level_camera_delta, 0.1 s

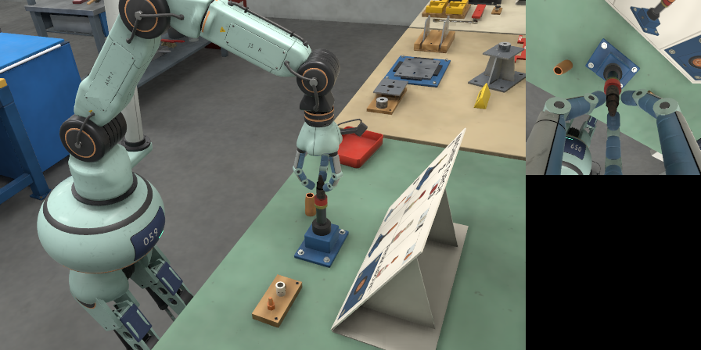R 73 614 885, -1 100 0, -34 -1 -94, 23, tips 0 -19 146, 17 10 147, -17 10 147. Base. Camera 803, -5 55 83, 100 9 0

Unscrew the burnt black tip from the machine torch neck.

R500500500500554499501t500500500i500500500m500500500
